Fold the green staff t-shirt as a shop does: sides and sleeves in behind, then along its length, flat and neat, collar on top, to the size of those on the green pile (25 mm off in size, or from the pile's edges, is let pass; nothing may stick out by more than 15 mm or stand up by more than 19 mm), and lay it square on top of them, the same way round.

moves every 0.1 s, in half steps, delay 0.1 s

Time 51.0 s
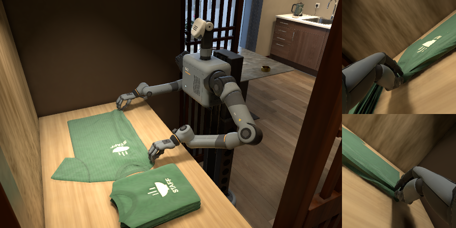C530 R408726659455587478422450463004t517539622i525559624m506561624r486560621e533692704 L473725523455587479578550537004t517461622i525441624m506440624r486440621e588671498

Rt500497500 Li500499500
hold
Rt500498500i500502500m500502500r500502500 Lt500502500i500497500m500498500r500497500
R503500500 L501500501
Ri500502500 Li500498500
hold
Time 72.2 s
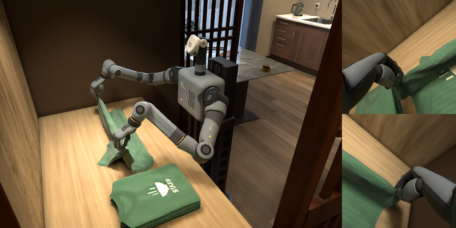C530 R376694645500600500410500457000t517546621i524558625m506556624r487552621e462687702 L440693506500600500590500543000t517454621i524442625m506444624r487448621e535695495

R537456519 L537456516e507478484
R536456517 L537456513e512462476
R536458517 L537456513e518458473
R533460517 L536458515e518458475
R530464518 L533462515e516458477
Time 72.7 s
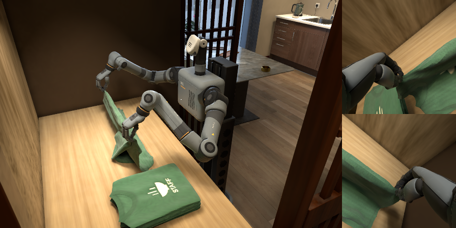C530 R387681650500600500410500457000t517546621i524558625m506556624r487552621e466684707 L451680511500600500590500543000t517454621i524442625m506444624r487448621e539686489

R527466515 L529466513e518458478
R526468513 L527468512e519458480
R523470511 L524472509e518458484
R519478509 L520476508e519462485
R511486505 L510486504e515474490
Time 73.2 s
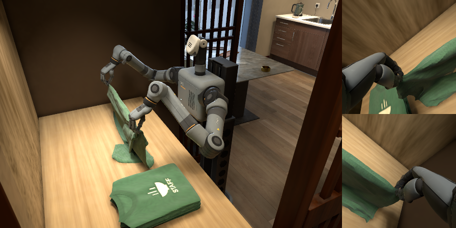C530 R394672654500600500410500457000t517546621i524558625m506556624r487552621e467683708 L459671515500600500590500543000t517454621i524442625m506444624r487448621e544674484

Le506492497
L500498500
hold
hold
R501500501
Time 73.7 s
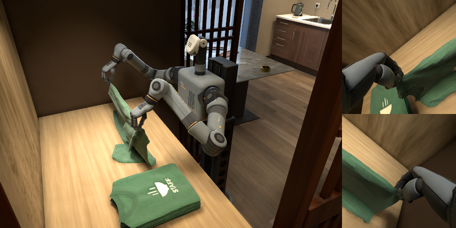C530 R395671654501600500410500457000t517546621i524558625m506556624r487552621e467683708 L459670515500600500590500543000t517454621i524442625m506444624r487448621e545673484

hold
hold
hold
hold
hold
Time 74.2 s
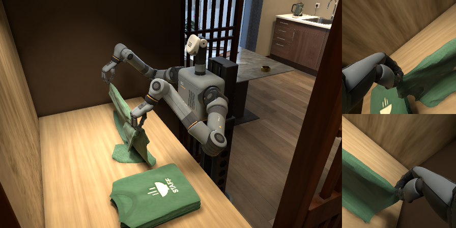C530 R395671655501600500410500457000t517546621i524558625m506556624r487552621e467683708 L459670515500600500590500543000t517454621i524442625m506444624r487448621e545673484

hold
hold
hold
hold
hold
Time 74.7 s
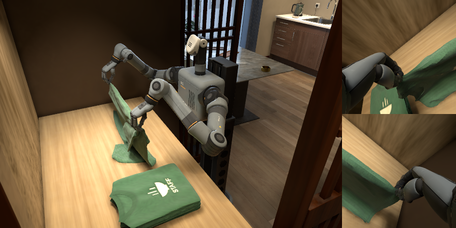C530 R395671655501600500410500457000t517546621i524558625m506556624r487552621e467683708 L459670515500600500590500543000t517454621i524442625m506444624r487448621e545673484

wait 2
R494506497 L494508497e506496497
R490512496 L490514493e508492497
R489516495 L488516492e513490495
R486516495 L487516493e508490497
R480522492501500499500 L481522491501500499500e501498499
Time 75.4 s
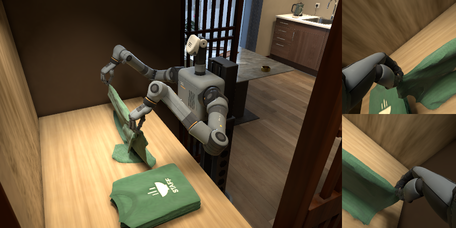C530 R393674653501600500410501457000t517546621i524558625m506556624r487552621e467683708 L457673514500600500590500543000t517454621i524442625m506444624r487448621e546672483

R474528489503500497500 L476528488503500497500
R471532487503500497500 L471532487501500496500
R470532485501500496500 L470532485501500496500
R471532487 L471532487503500497500
R473530488501500499500 L473532488503500497500
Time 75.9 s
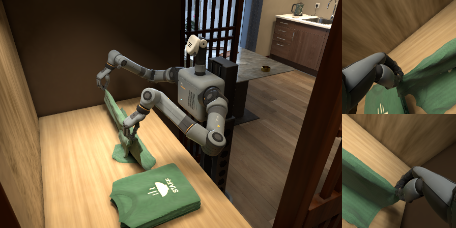C530 R385682650504600502410505457000t517546621i524558625m506556624r487552621e464683706 L450681511504600502590496543000t517454621i524442625m506444624r487448621e544673484

R474530487503500497500 L473532488501500496500
R471530487501500496500 L471530487501500496500
R471532487501500496500 L471530487
R471532487501500496500 L473532485501500496500
R473528488503500497500 L474530487
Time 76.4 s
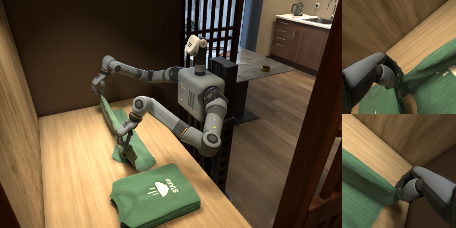C530 R377692646509600504410509457000t517546621i524558625m506556624r487552621e460683702 L442691507508600504590491543000t517454621i524442625m506444624r487448621e539676486

R474528489503500497500 L476530488503500497500
R476528488 L476528488503500497500
R476528488500500497500 L474528489501500496500
R474530487501500496500 L473528488501500496500
R473530488503502497500 L473530488e481514512
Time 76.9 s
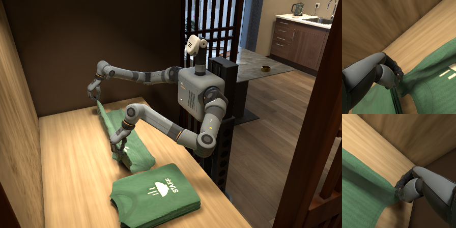C530 R370700643512599505411513457000t517546621i524558625m506556624r487552621e455683696 L435699504512599506589486543000t517454621i524442625m506444624r487448621e533678488

R473528488503502497500 L474528487501500499500e479516513
R476526488501500496500 L476528488501500496500
R476528488501500496500 L476528488501500496500
R476528488503500497500 L474528489501500496500
R474526487503500497500 L473526488501500496500
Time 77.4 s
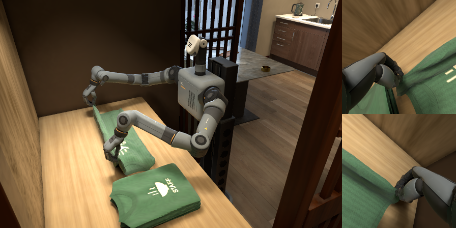C530 R363708639516598508411518458000t517546621i524558625m506556624r487552621e450684689 L427707500516598508589482542000t517454621i524442625m506444624r487448621e527681491

R470522485501500496500 L471524487501500496500
R470522485501500496500 L468522487503500497500
R470522485503500494500 L468522487504500496500
R470522485503500494500 L471522487503500494500
R473520485503500497500 L473522488501500496500
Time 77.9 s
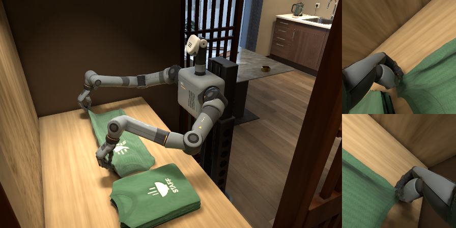C530 R355714635522597510412524458000t517546621i524558625m506556624r487552621e444682679 L419713497521597510588476542000t517454621i524442625m506444624r487448621e519680495

R484512491501500499500 L483512492
hold
R501498501
hold
hold
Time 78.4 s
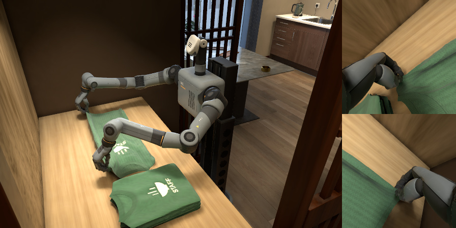C530 R353716634522597510413525458000t517546621i524558625m506556624r487552621e443682676 L417715496522597510588476542000t517454621i524442625m506444624r487448621e517680497

hold
hold
hold
hold
hold
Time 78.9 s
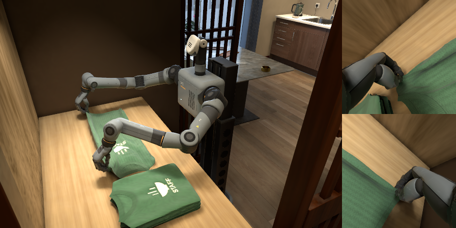C530 R353716634522597510413525458000t517546621i524558625m506556624r487552621e443682676 L417715496522597510588476542000t517454621i524442625m506444624r487448621e517680497

L500500500
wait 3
Re500490508
Re498472520
Re497458527
Re499456527
